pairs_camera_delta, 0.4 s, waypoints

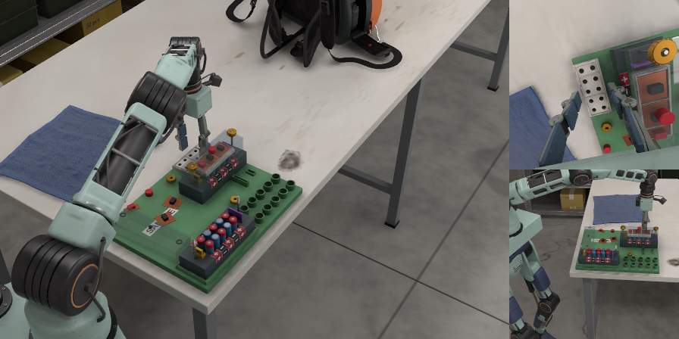R -156 -59 1802, 1 76 66, 82 37 -43, 53. Base. Camera 2066, 0 -75 -66

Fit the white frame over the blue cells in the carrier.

position x=-1 y=+16 z=+16 rotation rx=+0.1 ry=-0.3 rz=-0.3 | base forward=+0 left=+0 turn_left=+0.0
